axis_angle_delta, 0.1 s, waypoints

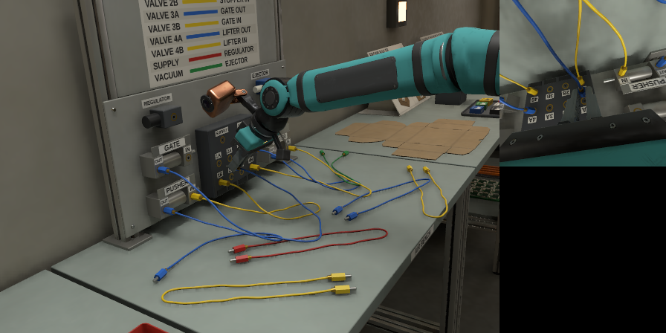R 804 371 122, 55 36 -75, -55 84 0, 12. Camera -236 702 472, 90 -31 -31, -35 -93 -7

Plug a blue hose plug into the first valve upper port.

position: 1.3 0.6 0.0; rotation: -0.03 0.18 -0.98 0.8; gripper: 0.0
